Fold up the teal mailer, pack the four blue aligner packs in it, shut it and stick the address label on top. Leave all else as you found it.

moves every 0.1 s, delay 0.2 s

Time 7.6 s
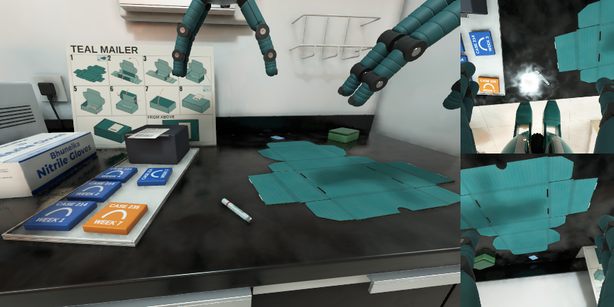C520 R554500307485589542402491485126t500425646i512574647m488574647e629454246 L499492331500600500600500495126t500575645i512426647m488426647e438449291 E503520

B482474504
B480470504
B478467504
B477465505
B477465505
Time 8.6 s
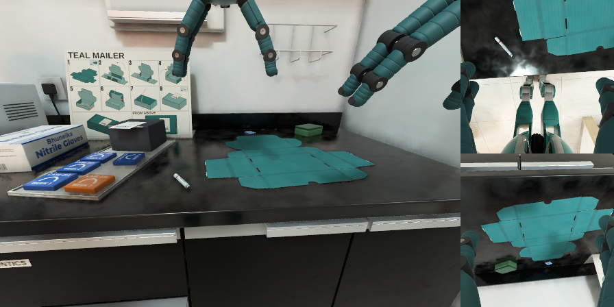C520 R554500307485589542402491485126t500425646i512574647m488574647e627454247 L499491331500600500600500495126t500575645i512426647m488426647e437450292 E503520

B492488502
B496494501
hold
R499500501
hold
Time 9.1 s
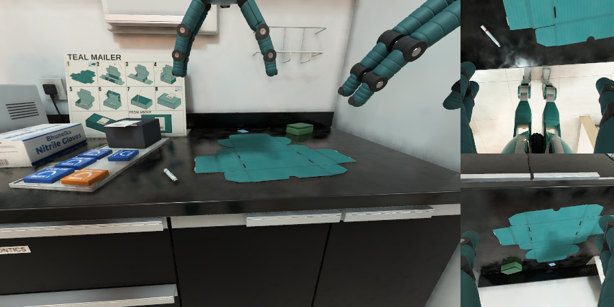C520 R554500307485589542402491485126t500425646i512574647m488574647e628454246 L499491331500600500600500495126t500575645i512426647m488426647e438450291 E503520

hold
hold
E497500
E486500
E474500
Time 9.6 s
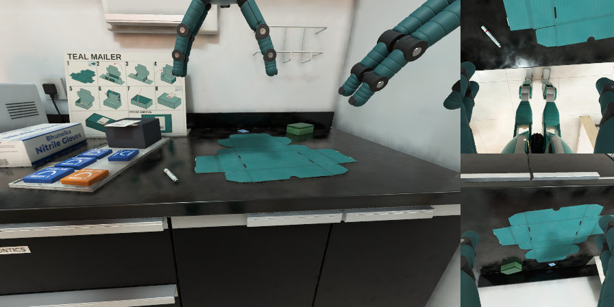C520 R554500307485589542402491485126t500425646i512574647m488574647e629454246 L499491331500600500600500495126t500575645i512426647m488426647e438450291 E503520

E473500
hold
hold
hold
hold
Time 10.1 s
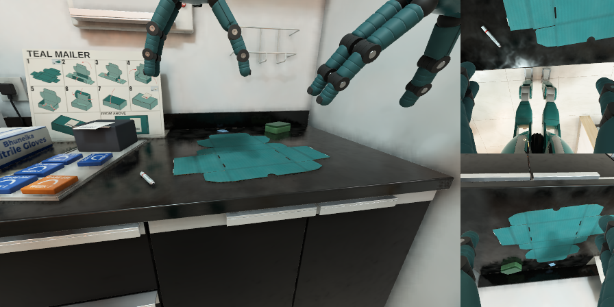C520 R546500311481589541404491475126t500425646i512574647m488574647e626454258 L488491330500600500600500505126t500575645i512426647m488426647e432449284 E497520

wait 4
L501501499499500499500
L504502497498500497500
L507504496498500495500
L509505494497501494500e496503500
L511505492495501492500e495503500
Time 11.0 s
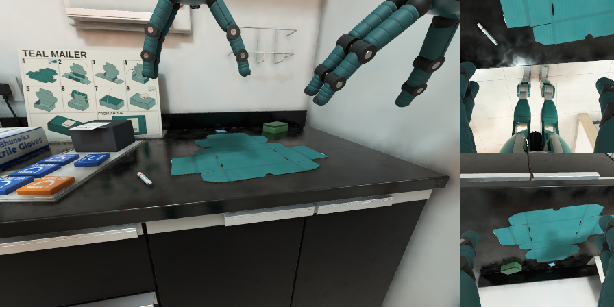C520 R545500312481589541404491474126t500425646i512574647m488574647e626454260 L488492329503600499600497506126t500575645i512426647m488426647e431450283 E497520

L514505490494500489500e494505500
L516505488493500487500e493508500
L519503486492500486500e493508500
L521503484490499484500e492510500
L522500483488498482500e490511500
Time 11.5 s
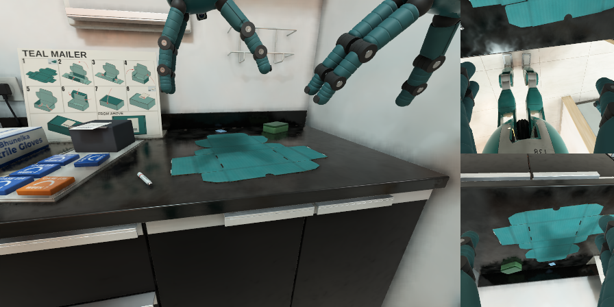C520 R545500312481589541404491474126t500425646i512574647m488574647e626454260 L496495324521597489598479507126t500575645i512426647m488426647e428453283 E497520

L523495482488497481500e489511499
L523494481486496480500e488514499
L523487482485495478500e488513498
L523483483483493477500e487515497
L521478486481491477500e486515497
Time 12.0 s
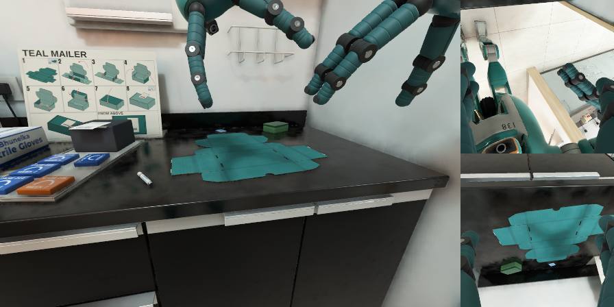C520 R545500312481589541404491474126t500425646i512574647m488574647e626454260 L508493315550582472587453517126t500575645i512426647m488426647e423458283 E497520

L518475490480490477500e486516497
L514471495478489477500e485518496
L510467500476488477500e485517495
L505467506474486477500e485518494
L500467514473485478500e484518493
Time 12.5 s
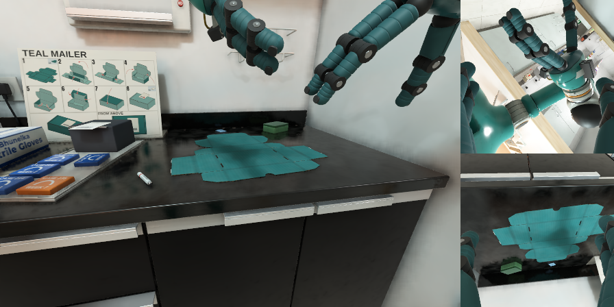C520 R545500312481589541404491474126t500425646i512574647m488574647e626454260 L520478308585535462552434555126t500575645i512426647m488426647e416466281 E497520

L495468522471484478500e485519492
L489472530469483479500e485520491
L483475537469482480500e485519490
L478483542468481482500e486519490
L473491547467481483500e486520490
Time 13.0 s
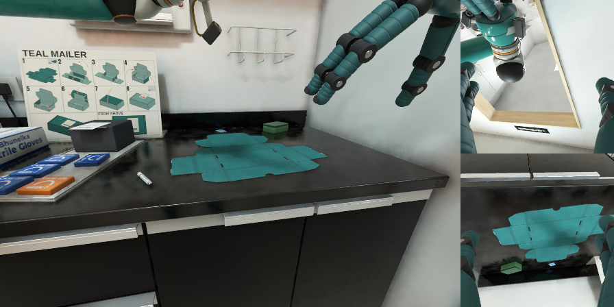C520 R545500312481589541404491474126t500425646i512574647m488574647e626454260 L518459319598483486507463593126t500575645i512426647m488426647e408476277 E497520

L470499549467481485500e488519490
L466509550466481487500e489520489
L464517547466482489500e489519488
L464528543466484490500e491519489
L466536536466486492500e492519489
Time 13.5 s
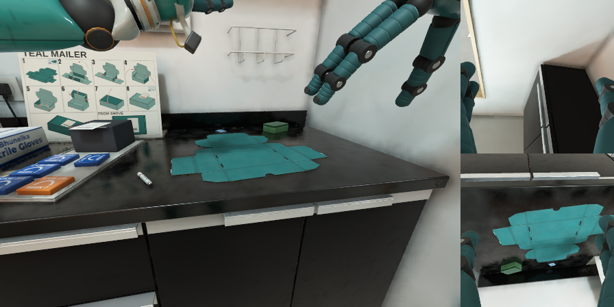C520 R545500312481589541404491474126t500425646i512574647m488574647e626454260 L502458346585464538470526592126t500575645i512426647m488426647e401485272 E497520

L468541529466489495500
L472546519466492497500e493519488
L476550509466496498500e494521488
L482550499468500500500e495519489
L487543490472504503500e497514490
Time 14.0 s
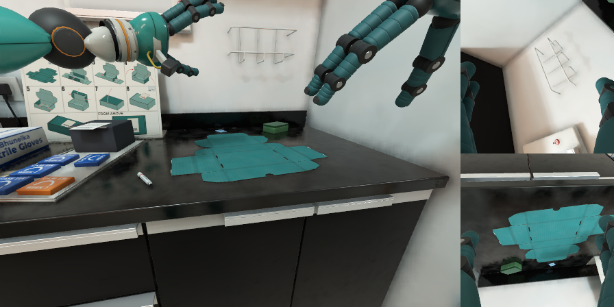C520 R545500312481589540404491474126t500425646i512574647m488574647e626454260 L485480363571492570459577550126t500575645i512426647m488426647e396493266 E497520

L492537484476507506500e498511492
L495528481482509508500e500507496
L496525481487511510500e501506498
L495516482491512511500e502503501
L494513484494512512500e504502503
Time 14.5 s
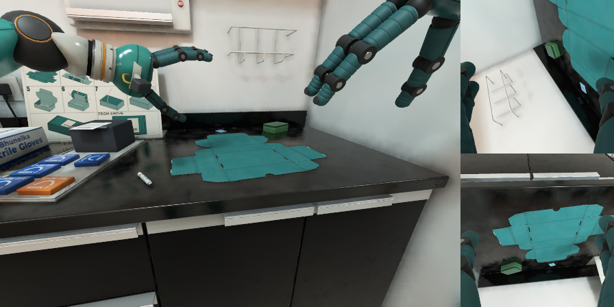C520 R545500312481589540404491474126t500425646i512574647m488574647e626454260 L479501355576529558454587517126t500575645i512426647m488426647e394501261 E497520

L493511486497513513500e505501504
L492507487499513513500e506499505
L491507488499512513500e506499505
L491506490500511512500e506498505
L490505491500511511500e506498505
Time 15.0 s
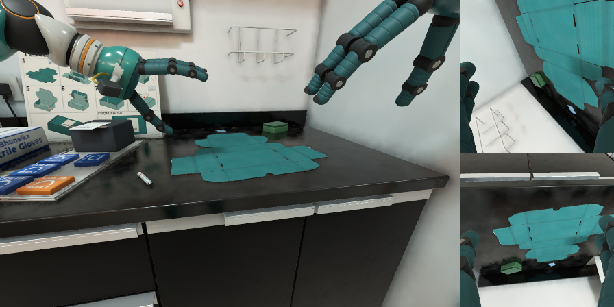C520 R545500312481589541404491474126t500425646i512574647m488574647e626454260 L476507347578548539441578522126t500575645i512426647m488426647e396502262 E497520

L490503491501510510500e505498505
L490504492500509509500e505499504
L491503493500508508500e505499504
L492502493500507507500e504498504
L493502494500507506500e503498504
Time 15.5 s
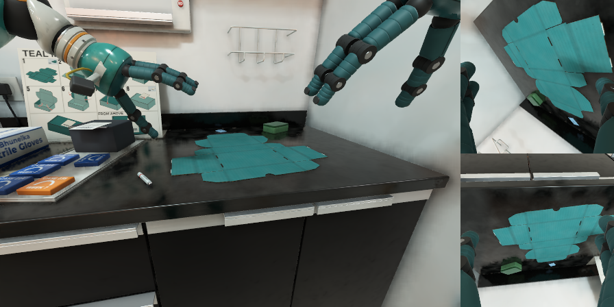C520 R545500312481589541404491474126t500425646i512574647m488574647e626454260 L470511341573564523432564535126t500575645i512426647m488426647e399502265 E497520

L493501495500506505500e503498503
L495501496500504504500e503499502
L496500497500503503500e502499502
hold
L499500499
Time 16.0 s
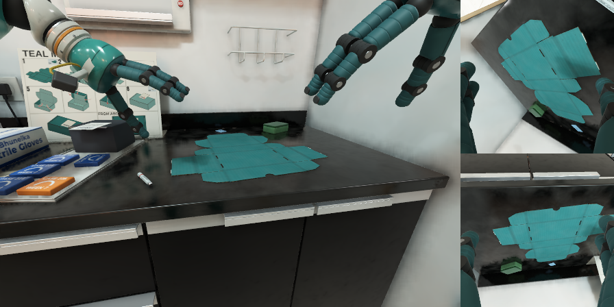C520 R545500312481589541404491474126t500425646i512574647m488574647e626454260 L466512338568571516430558543126t500575645i512426647m488426647e400501266 E497520

hold
hold
hold
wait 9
R494505509501500500500t500503501i500498501m500498501 Lt500497501i500502501m500502501
R488511517t500510503i500493502m500493502 Lt500490504i500508503m500508503
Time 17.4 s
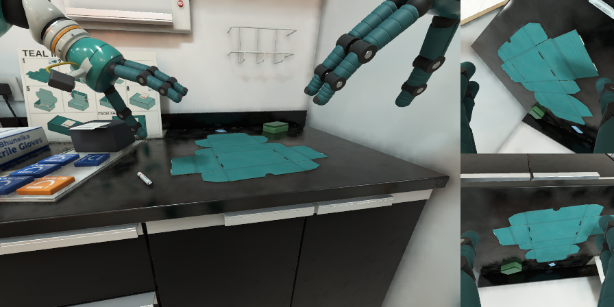C520 R545500312481589541404491474126t500425646i512574647m488574647e626454260 L466512338568572515430557543126t500575645i512426647m488426647e400501266 E497520

R486513521502499500500t500504501i500498501m500498501 Lt500495500i500505500m500505500
R486512521t500510503i500492502m500492502
R486512520502499500500t500498498i500500499m500500499 L500500500500501500500i500501498m500501498
R486512520503500500500t500499497i500499498m500499498 L500500500t500499499i500502499m500502499
R486513520503500500500t500498497i500500498m500500498 Lt500497500i500504500m500504500
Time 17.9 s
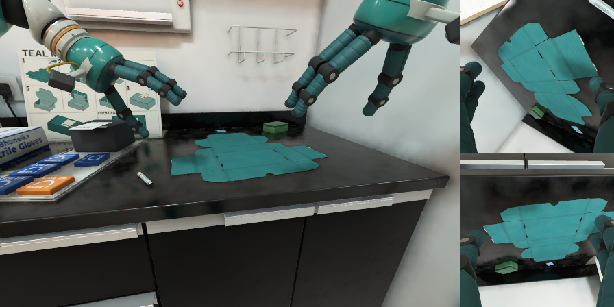C520 R540504319480589542404491473121t500431647i512570648m488570648e621458267 L466512338568572515430557543119t500568647i512432648m488432648e400501266 E497520

R486513520502499500500t500502499i500498499m500498499 Lt500496500i500505500m500505500
R486512520502499500500t500504500i500496500m500496500 Lt500496500i500504500m500504500
R487512521502500500500t500505500i500496500m500496500 Li500504500m500504500
R487512520502500500500i500496500m500496500 Lt500497500i500504500m500504500
R486512520503499501500i500496500m500496500 Li500504500m500504500
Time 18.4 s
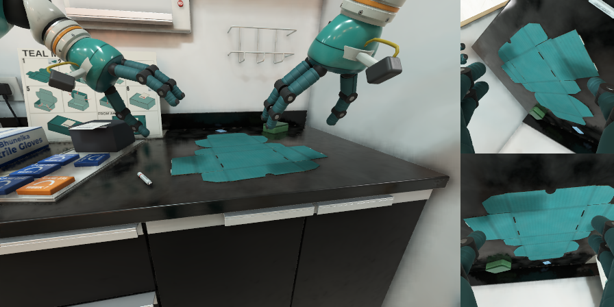C520 R531512331480587545404492472114t500434646i512565647m488565647e613464275 L466512338568572515430557544110t500565646i512438647m488438647e401501266 E497520

R486512520t500502500i500496500m500496500 Lt500497500i500504500m500504500
R487512520502500500500t500506500i500496500m500496500 Lt500497500i500504500m500504500
R486512520503499500500t500503500i500496500m500496500 Lt500497500i500504500m500504500
R486512520503499500500t500506500i500496500m500496500 Lt500493500i500505500m500504500
R486513520502500500500t500502500i500496500m500496500e483506509 Lt500497500i500505500m500505500
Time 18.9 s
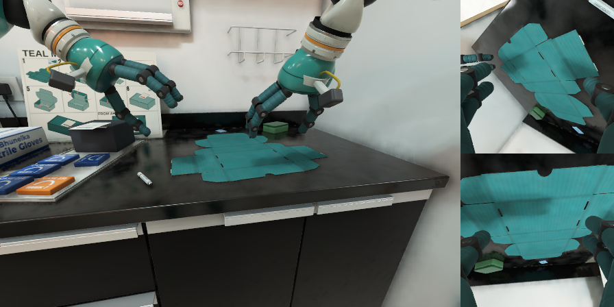C520 R524518342479585548405493471102t500440646i512559647m488559647e604470281 L466512338568572515430557544100t500560646i512443647m488443647e401501266 E497520

R487515520502500500500t500502500i500496500m500496500 Lt500494499i500505500m500505500
R489521517502499500500t500502500i500496500m500496500 Lt500498499i500504500m500505500
R492528512t500503500i500496500m500496500 Lt500494500i500505500m500505500
R496528506501500500500t500503500 Lt500497500i500504500m500504500
R499525502t500503500 Lt500493500i500505500m500505500
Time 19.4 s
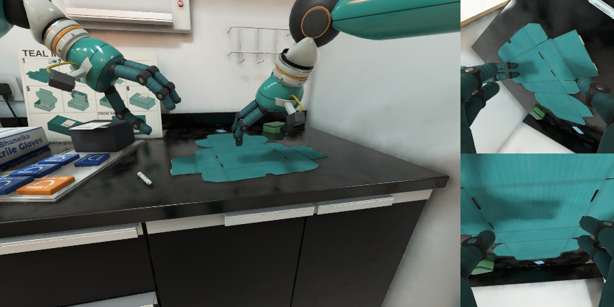C520 R517527353478583551405494469091t500444646i512553647m488553647e595475286 L466512338568572515430557544086t500553645i512450647m488450647e401501266 E497520

R500520499t500506500i500495500m500495500 Lt500497500i500504499m500504499
R500514499t500501500i500499500m500499500 Lt500497500
R501508500t500505500i500495500m500495500 Lt500498500
Rt500499500i500501500m500502500 Lt500497499
Rm500502500 Lt500497500i500503499m500503499
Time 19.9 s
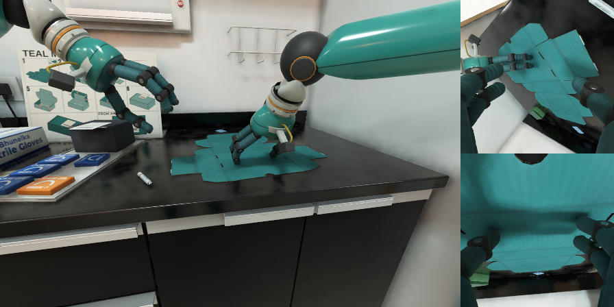C520 R515537355477582552405493469082t500450646i512549646m488548647e593482286 L466511338568572515430557544074t500548646i512456646m488456646e401501266 E497520

Ri500501501 Lt500491500i500508499m500508499
Rt500497500i500501501 Lt500499499i500499500m500499500
Li500497500m500497500
Rt500497500 L500499502
L499498502
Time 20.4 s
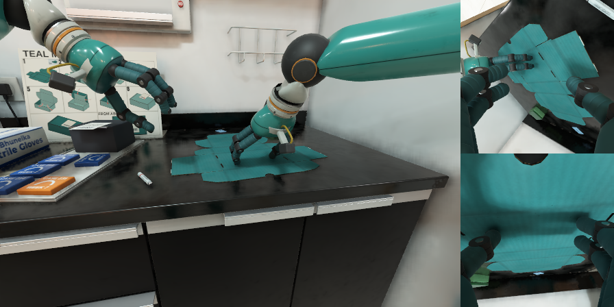C520 R515538355477582552405492469082t500450646i512550646m488550647e593482286 L466512338568572515430557544062t500541645i512461645m488461645e401501267 E497520

Ri500501502
hold
L500500501
R500507500500500498500t500501500
R501507493500501498500i500501501
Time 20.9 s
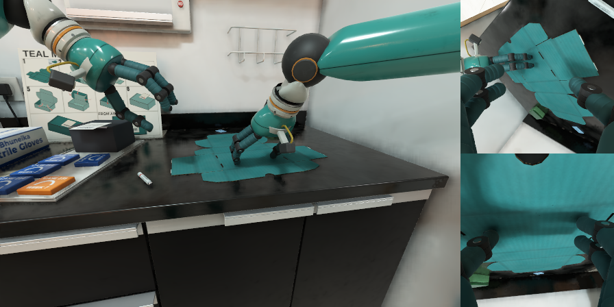C520 R515537355476582552405492469085t500448646i512550646m488550647e593482286 L466511338568572515430557544070t500544644i512457645m488457645e401501267 E497520

R502506482500502498500
R504506472500502498500
R505506469500502497500
R505506469500503497500
R504506469499503498500t500503500i500499500m500498500
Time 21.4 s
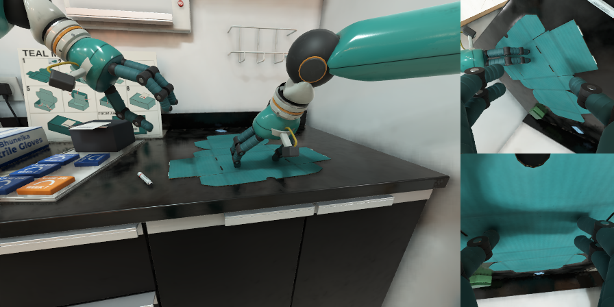C520 R516537348477582552405492471084t500449646i512551647m488550647e596482284 L466511338568572515430557544070t500544644i512457645m488457645e401501267 E497520

R504506469499502498500t500507500i500495500m500495500e508499496
R504505469499502498500t500511500i500492500m500492500
R505505469499503498500i500491500
R505505470499503498500t500503500i500493500m500498500
R504505476t500497500i500496500m500502500
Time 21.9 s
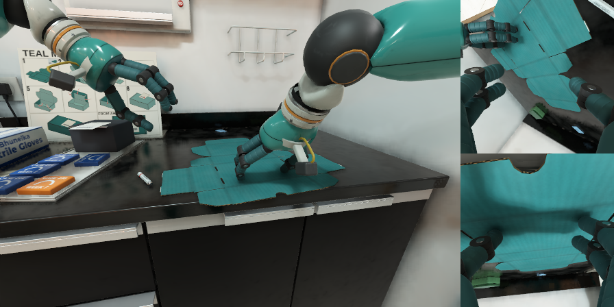C520 R518537333480582554403492476076t500455646i512551647m488546647e602482282 L466511338568572515430557544070t500544644i512457645m488457645e401501267 E497520

R503505487t500495500i500499501m500504500
Rt500495500i500501501m500504500
Rt500496500m500503500
Rt500494500i500503501m500504500
Ri500504501
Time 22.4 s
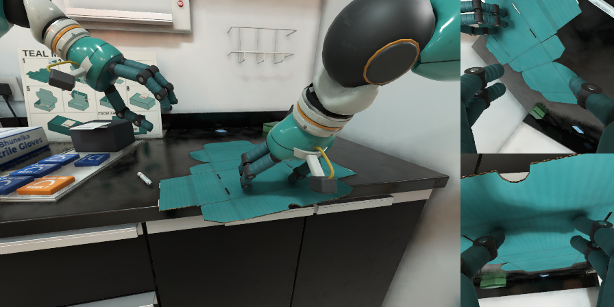C520 R519537324481582554403492479075t500454646i512547646m488546647e604483280 L466511338568572515430557544070t500544644i512457645m488457645e401501267 E497520

Rt500497500
R499505497499502498500i500504500
R498505495499506498500i500505500
R496505493500508498500
R495505492500509498500i500506500
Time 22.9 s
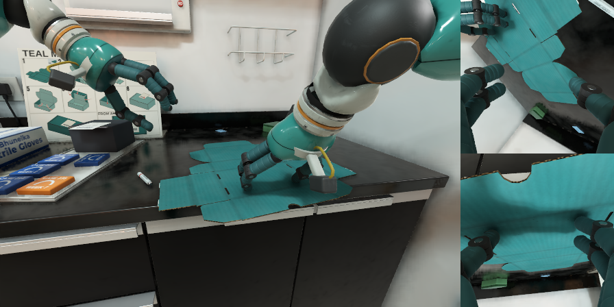C520 R519537324482582554402492480082t500449646i512548647m488549647e604483280 L466511338568572515430557544070t500544644i512457645m488457645e401501267 E497520

R497505494499507498500i500506501
R499505497499504498500
Ri500506501
Ri500506500
hold
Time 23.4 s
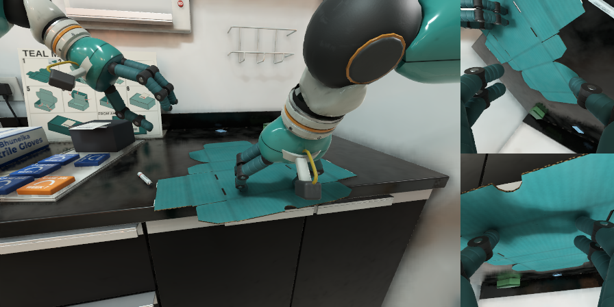C520 R518538321489582556401492493083t500449646i512549647m488549647e599485282 L466511338568572515430557544070t500544644i512457645m488457645e401501267 E497520

R499505499500501498500i500506500
R497505497500504498500
R496505496499507498500i500506500
R496505496499508498500
R497505497499507498500
hold
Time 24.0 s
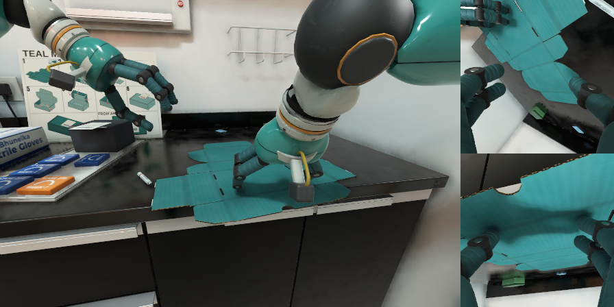C520 R518538321493582556400492499084t500449646i512551646m488550647e597487283 L466511338568572515430557544070t500544644i512457645m488457645e401501267 E497520

hold
hold
R500505500500503498500i500504501
R500505502500505498500
R500505503499506498500i500503501
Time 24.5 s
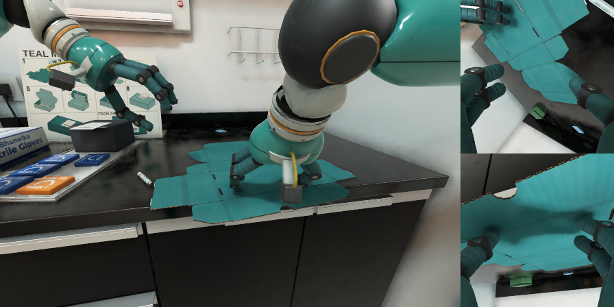C520 R517538320496582557400492505084t500449646i512551646m488550647e594487284 L466511338568572515430557544070t500544644i512457645m488457645e401501267 E497520

R501505503499507498500
R502505503499506498500i500500501
R504505502499505498500
R508505500i500498501
R510505499t500499499i500496500
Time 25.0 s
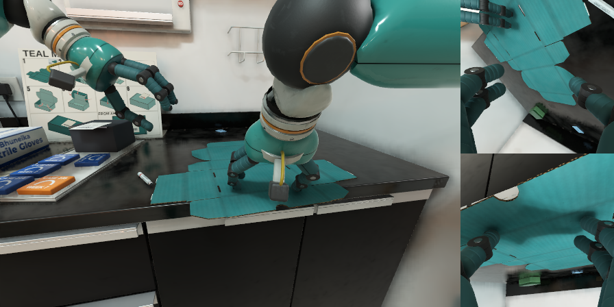C520 R517538321501582557401492513085t500449646i512554647m488550647e591488286 L466511338568572515430557544070t500544644i512457645m488457645e401501267 E497520

R508505499i500493500
Ri500491501
R503504499i500489501
Ri500488501
R503504499i500487501
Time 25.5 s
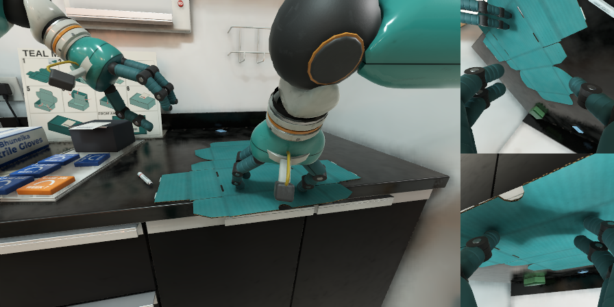C520 R519538321503583556402493516087t500449645i512557646m488550647e593488285 L466511338568572515430557544070t500544644i512457645m488457645e401501267 E497520

R504504497t500499501i500486501
R506504495i500486501
R507504494t500500501i500487501
R506505494
R504505496t500502500
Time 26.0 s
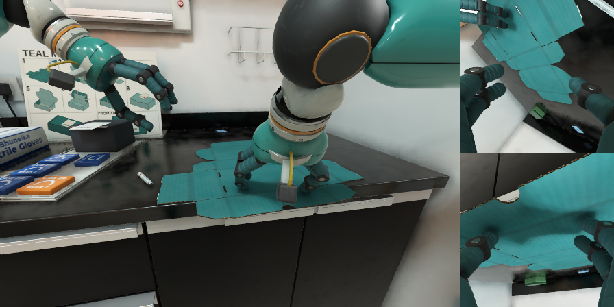C520 R520538320503582556402492516086t500448645i512552646m488550647e593488284 L466511338568572515430557544070t500544644i512457645m488457645e401501267 E497520

R503505497499500498500
hold
R503505499
R503504499 L501501501t500498497i500503497m500503497
R503497498498498498500 L505505503501501499500t500495500i500504500m500504500
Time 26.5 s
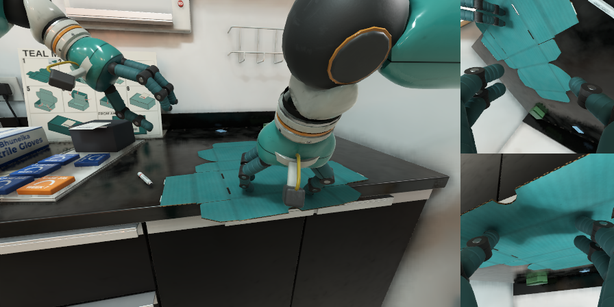C520 R521538318503582557402492517083t500449646i512548647m488550647e595489284 L466511338568572515430557544070t500544644i512457645m488457645e401501267 E497520

R504491496496495498500i500492501 L510509505503502497500t500498497i500503496m500503496
R505489495494491498500i500498500 L513511506503502497500t500496496i500501498m500501498
R505493493492488498500i500506500 L512511505504502497500t500492498i500505499m500505499
R505497492491486499500i500508500e516486494 L512511505504502497500t500500498i500501496m500502496
R506498492491485499500 L512512506503502496500t500500494i500503493m500503493
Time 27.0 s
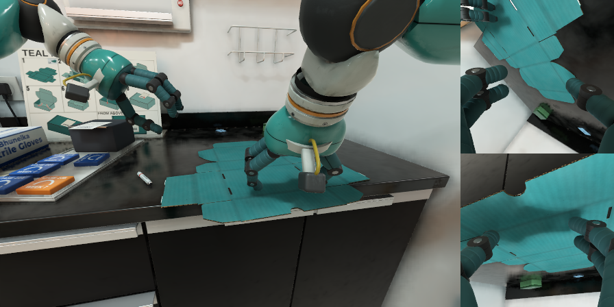C520 R523534316499586551400495507080t500449646i512542647m488550647e597485283 L470515340571569516434558548060t500539640i512461642m488461642e403503267 E497520

R506499492491485499500i500504499 L512511506503502496500
R505501492491486500500 L512512505504502497500t500497493i500503493m500503493
R504504494493490500500 L511513506504502497500t500496496i500504495m500504495
R503507496496493500500 L511516505503502497500t500496496i500504496m500504496
R502511498498496500500 L510521505503502497500t500499498i500504498m500504498
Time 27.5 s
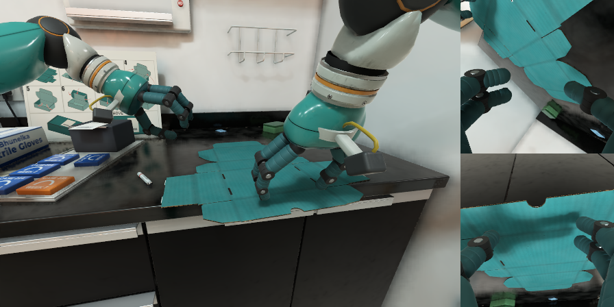C520 R525534312489593536402496482083t500449645i512550646m488550647e605480280 L476521343576563517439558554051t500535633i512467633m488467633e407508267 E497520

R501513499 L508526504503501497500
R500513500 L504528502t500498500m500502500
R500512500 L501525500500500500500t500497500
L500516500t500497500i500501500
R500503500 Lt500497499i500504500m500503500
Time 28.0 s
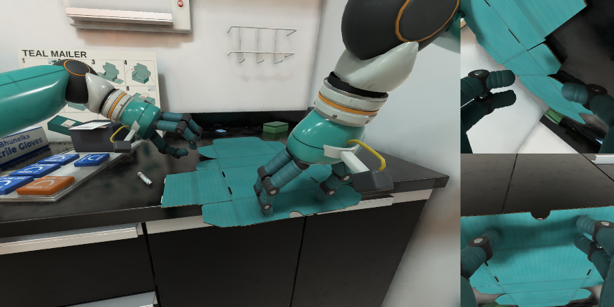C520 R526539311487594533403495477083t500449645i512550646m488550647e607482278 L480532345579559518443558558044t500533630i512471630m488471630e412514265 E497520

L500501500t500499500i500501500m500501500
R500501500
Rt500499500 Lm500499500
hold
R500501500
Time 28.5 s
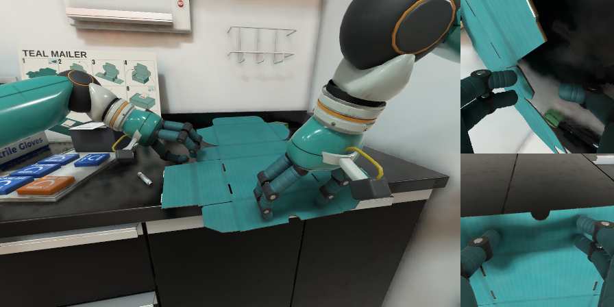C520 R526541311488594533403495477083t500449645i512550646m488550647e607483278 L480536345579559518443558558039t500529630i512473630m488473630e413515265 E497520

hold
R500502501
hold
hold
R500500500
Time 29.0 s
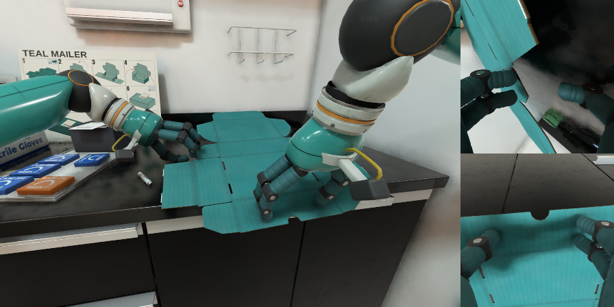C520 R526541311488594533403495477084t500449645i512550646m488550647e607483278 L480536345579559518443558558040t500529630i512472630m488472630e413515265 E497520

R500499500 L500499500
R500498500 L500498500
R500497500 L507498501
L521500503
R500500501 L531502504500499500500
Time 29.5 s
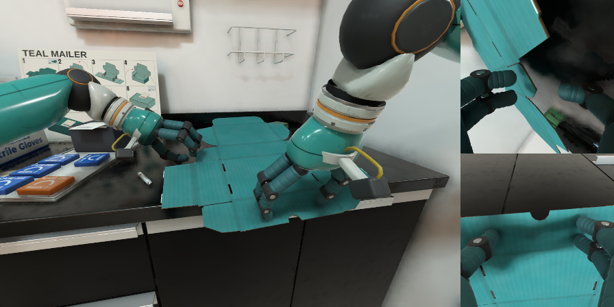C520 R526541311488594533403495477084t500449645i512550646m488550647e607483278 L481535345579559518443558558040t500529630i512472630m488472630e413515265 E497520

L533502504
L533501505
Rt500501500 L533500506
R500495501 L525500505
R499485503501500500500 L512499503
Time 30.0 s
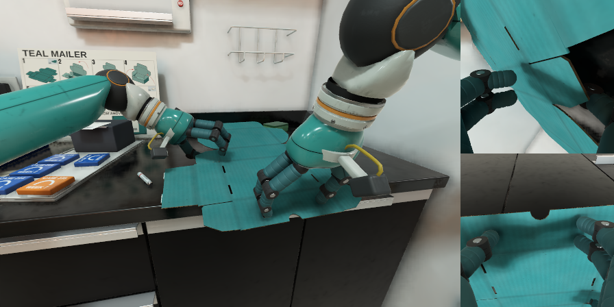C520 R526540311488594533403495477084t500448645i512550646m488550647e607483278 L495535347579559518443558558040t500529630i512472630m488472630e421515269 E497520

R498481508503500501500
R497486515507499502500
R496490524511499504500
R496491531514499505500
R496493530514499504500
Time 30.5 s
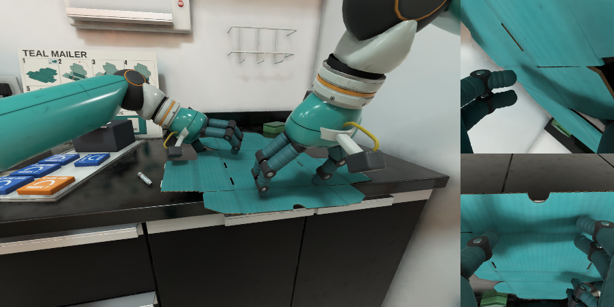C520 R525534316486591540403495476083t500449645i512550646m488550647e607480279 L502535349579559518443558558040t500529630i512472630m488472630e426514271 E497520

R497496522511499503500
R498500514507499502500
R499505507504499501500
R499510503
R500515501501500500500
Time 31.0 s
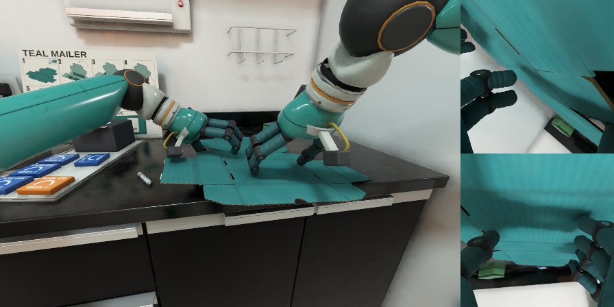C520 R523531328479581556404494473083t500449645i512550646m488550647e608482278 L502535349579559518443558558040t500530630i512472630m488472630e426514271 E497520

R500516500
R500515499
R500511499
R501510499i500500501 Lt500498499
hold
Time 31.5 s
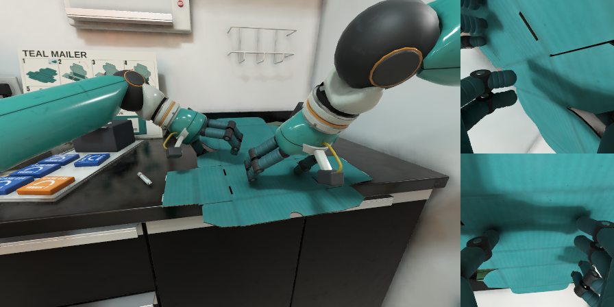C520 R522537329479579557404494473084t500449645i512550646m488550647e608486277 L502536349579559518443558558041t500531630i512472630m488472630e426514271 E497520

Lt500497498
Lt500496498
hold
hold
hold
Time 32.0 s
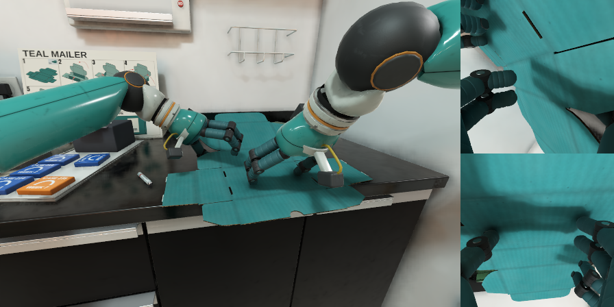C520 R522537329478579557404493473084t500449645i512550646m488550647e608486277 L502536349579559518443559557041t500531630i512472630m488472630e426514271 E497520

Ri500500502
hold
R501509499 L500497499504503500500t500497499
R501510499 L501494496510508500500
Rt500501501i500501501 L501493495513510500500
